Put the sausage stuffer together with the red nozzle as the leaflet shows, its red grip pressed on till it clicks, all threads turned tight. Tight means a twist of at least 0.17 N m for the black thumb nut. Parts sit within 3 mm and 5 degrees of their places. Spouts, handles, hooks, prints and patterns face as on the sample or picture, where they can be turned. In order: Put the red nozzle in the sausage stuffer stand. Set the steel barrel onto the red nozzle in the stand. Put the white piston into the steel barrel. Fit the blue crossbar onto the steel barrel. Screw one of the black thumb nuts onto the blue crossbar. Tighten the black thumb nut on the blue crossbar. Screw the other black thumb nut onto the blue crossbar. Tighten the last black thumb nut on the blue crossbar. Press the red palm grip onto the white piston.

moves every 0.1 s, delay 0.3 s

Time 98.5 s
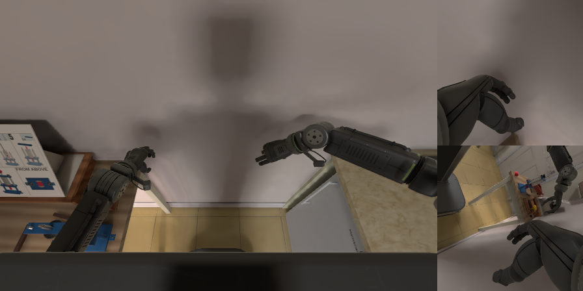C557 R547649332497593537406510468060t513503604i520575606m505576605r491534555l482533550e616581274 L439648327506596526499526403036t513485605i520437606m505436605r492466555l482467550e412614222 E500557

L453511512493477498500
L454514512492477497500
L456518512490478496500
L459521511488479495500
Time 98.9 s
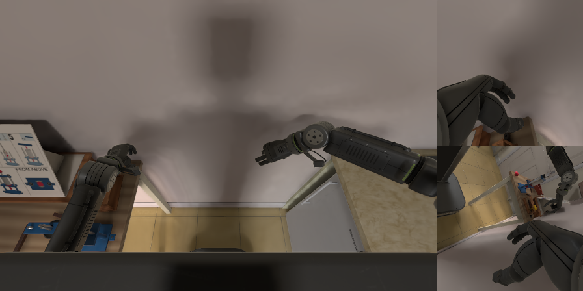C557 R547649332497593537406510468060t513503604i520575606m505576605r491534555l482533550e616581274 L423649331502598522526520406036t513485605i520437606m505436605r492466555l482467550e416617225 E500557

L461524511487480495500
L463526511486480496500
L464529511486481496500
L464531511486481497500
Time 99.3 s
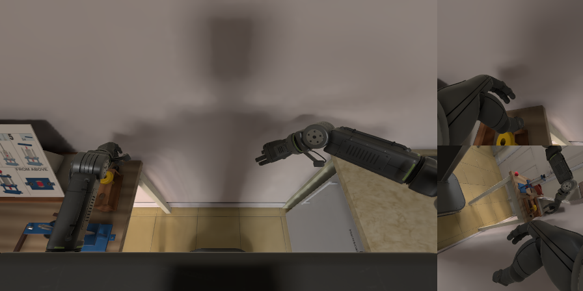C557 R547649332497593537406510468060t513503604i520575606m505576605r491534555l482533550e616581274 L408655335502599512549509413036t513485605i520437606m505436605r492466555l482467550e418619233 E500557

L464535511486481498500
L465537511487482499500
L471533509490485500500
L478526506493489501500
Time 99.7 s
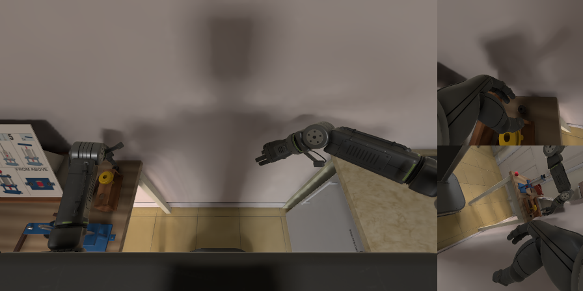C557 R547649332497593537406510468060t513503604i520575606m505576605r491534555l482533550e616581274 L396664338507600497567493426036t513485605i520437606m505436605r492467555l482467550e419619246 E500557

L487516503496493501500
R500499498
hold
hold
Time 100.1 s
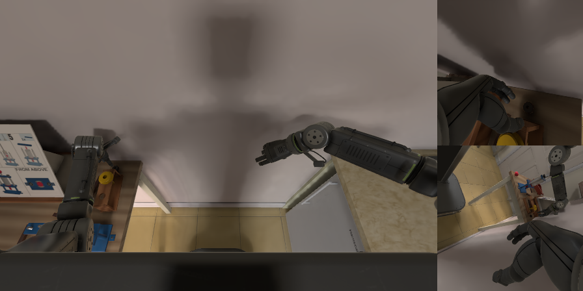C557 R547649332497593537406510468060t513503604i520575606m505576605r491534555l482533550e616580274 L386676340510598486579483441036t513485605i520437606m505436605r492467555l482467550e420615260 E500557

hold
hold
L500504500
L500508501
